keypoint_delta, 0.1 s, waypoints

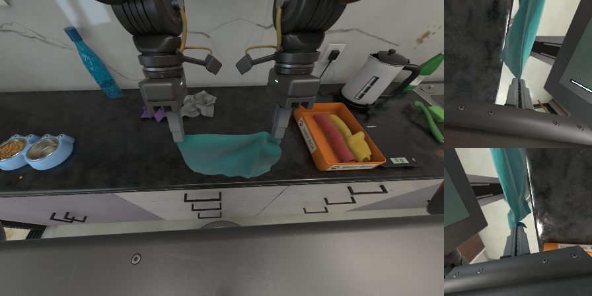R 126 255 216, 2 94 -34, -4 34 94, 2. L -95 255 206, 2 94 -34, 5 -34 -94, 3. Base. Head -3 56. Camera 521, 0 83 56, 100 0 0

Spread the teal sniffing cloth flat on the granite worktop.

R502499474500501504500498496 L502499473500499497500501506 B500500499 E499500
